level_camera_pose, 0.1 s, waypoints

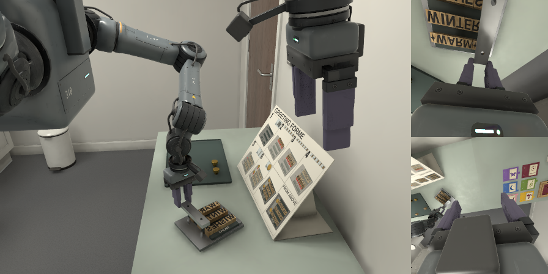R 143 165 365, 15 99 -1, 5 -1 -100, 94. L -86 614 776, 0 100 0, -82 0 -58, 27. Base. Camera 697, -1 45 89, 100 2 0
R536541341515599499505499400094 L478654444500600500418500442027 B500500500

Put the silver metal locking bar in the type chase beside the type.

R536541341515599500505500400094 L478658442500600500419500442000
